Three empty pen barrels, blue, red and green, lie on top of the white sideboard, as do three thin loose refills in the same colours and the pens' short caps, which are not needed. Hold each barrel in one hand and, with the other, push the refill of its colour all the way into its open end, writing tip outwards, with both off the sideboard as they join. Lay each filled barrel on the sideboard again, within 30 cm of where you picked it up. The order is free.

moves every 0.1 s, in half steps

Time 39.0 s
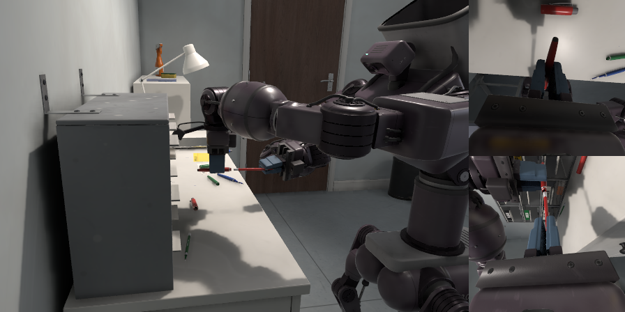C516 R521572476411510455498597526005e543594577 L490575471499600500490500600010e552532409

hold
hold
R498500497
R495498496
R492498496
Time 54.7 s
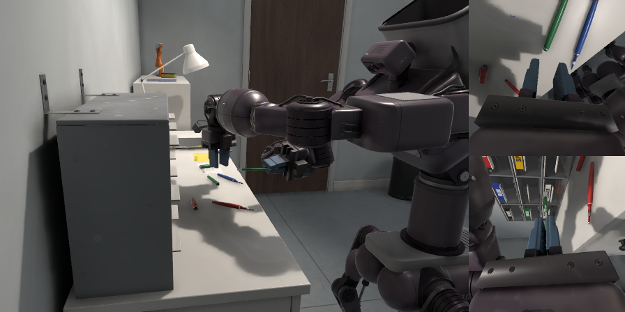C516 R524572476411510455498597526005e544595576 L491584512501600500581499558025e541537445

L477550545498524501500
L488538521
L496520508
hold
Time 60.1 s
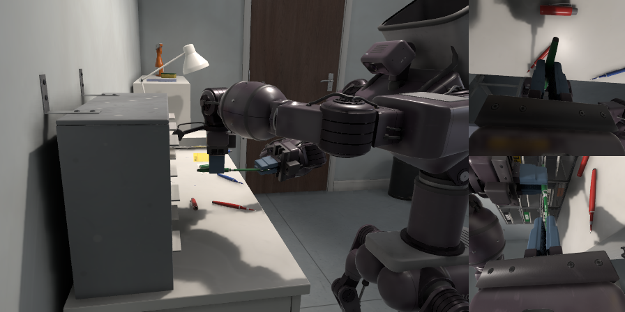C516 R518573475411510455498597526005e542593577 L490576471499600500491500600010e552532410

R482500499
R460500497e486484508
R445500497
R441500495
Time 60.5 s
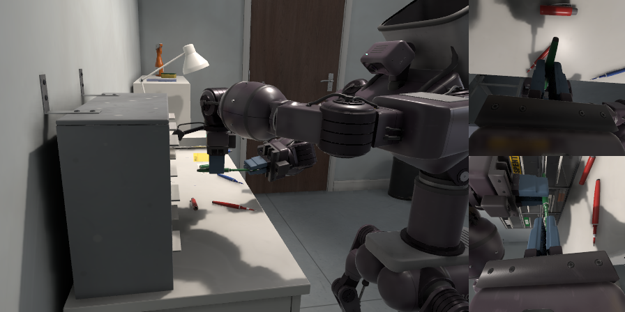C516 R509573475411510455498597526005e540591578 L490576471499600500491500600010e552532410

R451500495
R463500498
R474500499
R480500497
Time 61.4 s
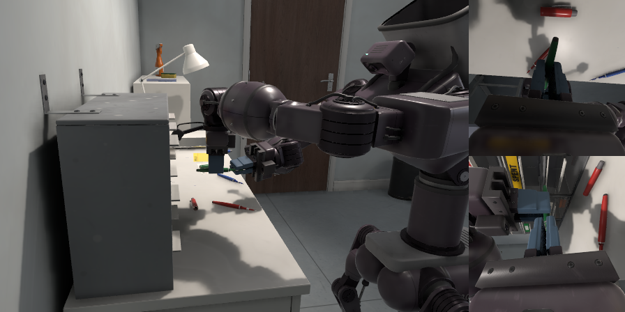C516 R502573474411510455498597526005e538588579 L490576471499600500490500600010e552532410

hold
hold
hold
R500500500
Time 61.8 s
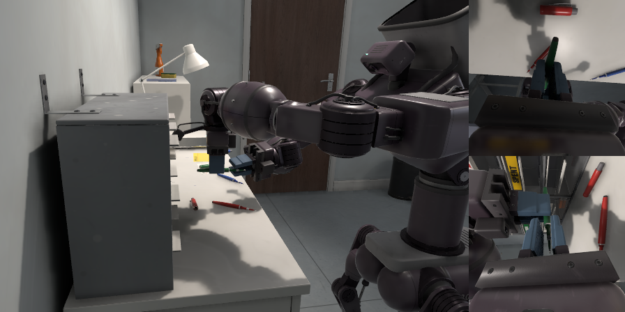C516 R501573474411510455498597526016e538588579 L490576471499600500491500600010e552532410

R522498503500500500504
R562496506e509514496
R593494507500502500504e514522489 L490502503
R602494508e518526484 L472506506
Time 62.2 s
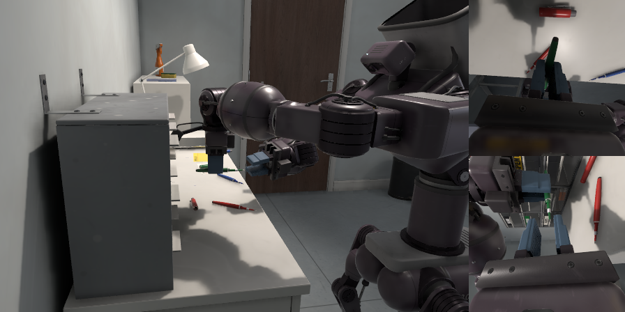C516 R515572475411510455498597526024e540591578 L489576472499600500491500600010e552532410

R600494510500500500503 L466522521
R600494510 L474542545
R578494506 L485556559500500500500
R538496504 L494560562
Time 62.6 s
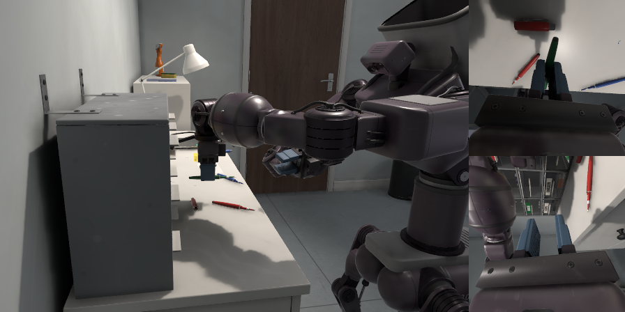C516 R533570477411510455498597525027e545597574 L484585482500600500491500600010e547536420

L499562551
L500568533e493528530
L500560517
L500542507
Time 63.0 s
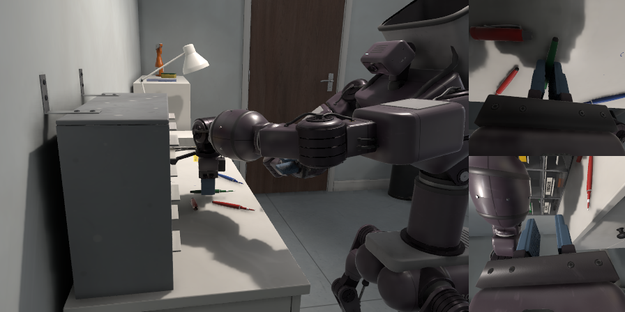C516 R533570477411510455498597525027e545597573 L484598488500600500491500600010e546543427

L500526503
hold
L500500500
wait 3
L500500500499500498514
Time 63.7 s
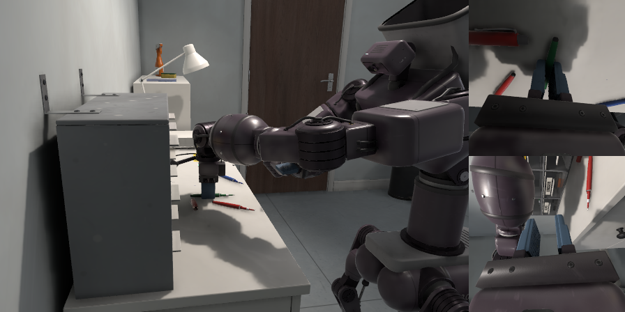C516 R533570477411510455498597526027e545597573 L484600488500600500491500600010e546545428

hold
hold
hold
hold
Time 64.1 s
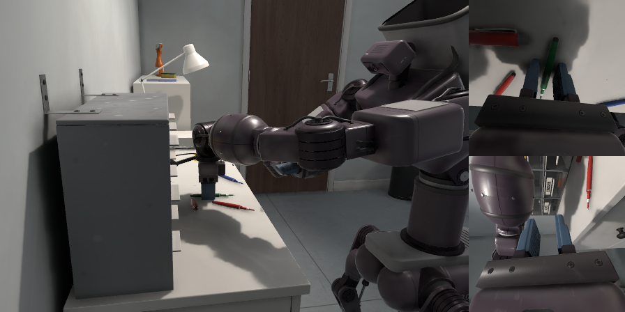C516 R533570477411510455498597526027e545597573 L484600488500600500491500600024e546544428

hold
L500496500
L502478499
L504454499500500500509
L515434496
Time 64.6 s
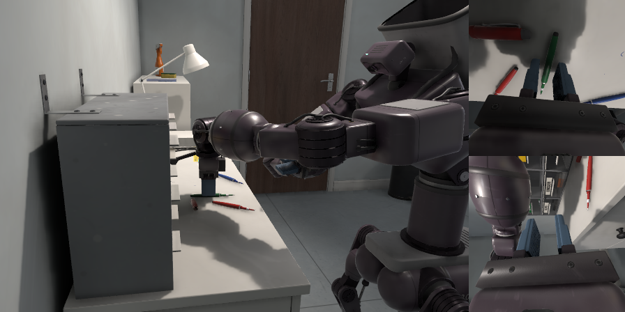C516 R533570477411510455498597526027e545597573 L484597488500600500491501600024e546542427

L528424494500500500511
L538422491e508458461
L544426492e511458462
L541440491e511468469
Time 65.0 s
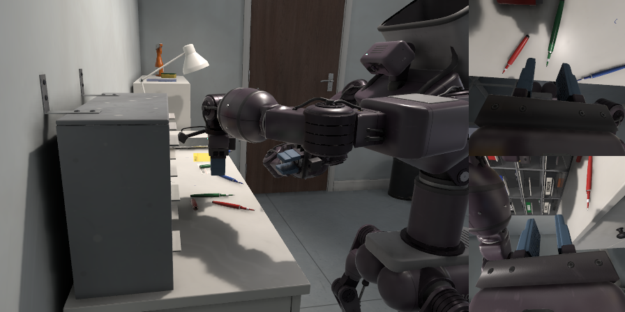C516 R533570477411510455498597526027e545597573 L492579486500600500491500600035e547534419

L532454493e510476477
L518476497
L504492499
hold
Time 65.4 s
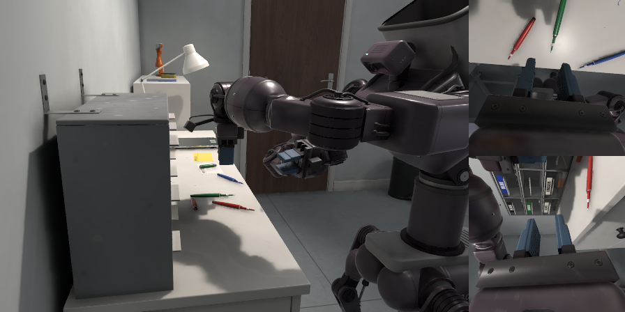C516 R533570477411510455498597526027e545597573 L496573486500600500491500600035e549531416

hold
hold
hold
hold
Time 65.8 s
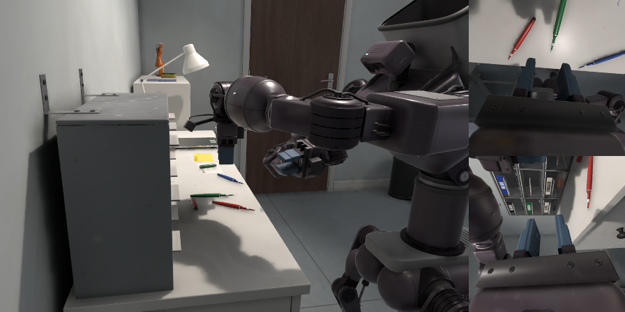C516 R533570477411510455498597525027e545597573 L496573485500600500491500600035e549531416

hold
hold
hold
hold
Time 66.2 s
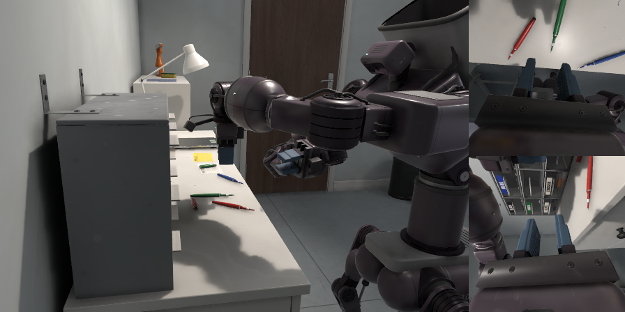C516 R533570477411510455498597525027e545597573 L496573485500600500491500600035e549531416

hold
hold
hold
hold
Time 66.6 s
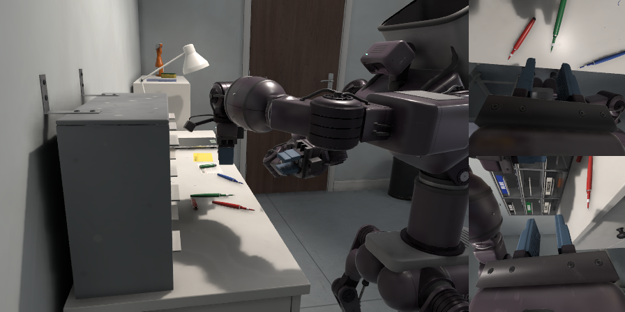C516 R533570477411510455498597525027e545597573 L496573485500600500491500600035e549531416

done
